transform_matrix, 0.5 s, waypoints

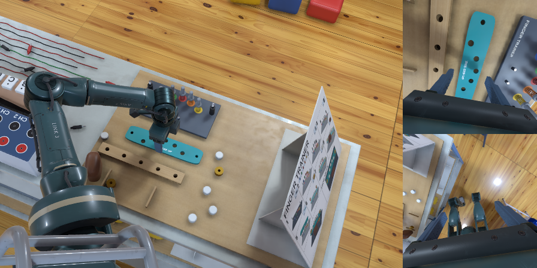R 335 -109 328, 0 0 -100, 0 -100 0, 110. L 315 508 63, 1 1 -100, 63 78 1, 72. Base. Camera 150 -115 1217, 21 45 -87, 95 -31 7
right matrix: 1.000 -0.002 -0.001 0.335 -0.002 -1.000 0.001 -0.109 -0.001 -0.001 -1.000 0.328; gripper: 0.110
left matrix: -0.777 0.629 0.005 0.315 0.629 0.777 0.009 0.508 0.001 0.010 -1.000 0.063; gripper: 0.072
base: 0.000 0.000 0.000

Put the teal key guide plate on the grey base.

left matrix: -0.777 0.629 0.005 0.315 0.629 0.777 0.008 0.510 0.001 0.010 -1.000 0.027
